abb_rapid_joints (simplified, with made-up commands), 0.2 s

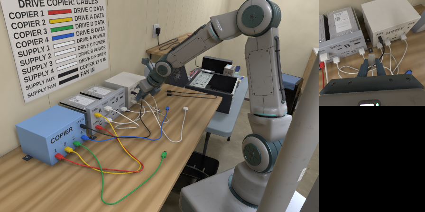R joints 6 17 27 116 -28 13 22, 587 172 102, 56 20 -81, 35 -94 1, 22. Torso joints 580. Base. Camera -248 565 548, 76 -45 -47, -48 -88 6
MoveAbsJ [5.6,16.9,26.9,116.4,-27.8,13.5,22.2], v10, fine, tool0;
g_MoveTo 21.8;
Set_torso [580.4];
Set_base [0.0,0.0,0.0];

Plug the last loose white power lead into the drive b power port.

MoveAbsJ [14.3,20.2,37.5,114.7,-24.5,13.7,10.4], v300, fine, tool0;
g_MoveTo 0.0;
Set_base [-0.1,0.0,0.0];
